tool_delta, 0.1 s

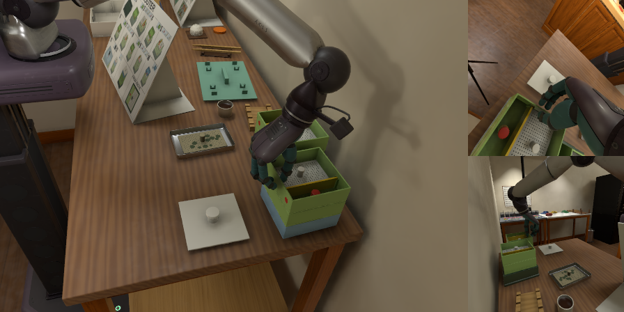R 118 503 499, 23 97 8, -92 24 -30, 9, tips 15 35 125, 24 60 125, 7 59 125, -10 40 66, -22 39 59. Base. Camera 625, 4 67 74, 100 -6 0

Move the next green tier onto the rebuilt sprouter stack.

R500504513500500500492t500505500i500495500m500496500r500500500l500500500
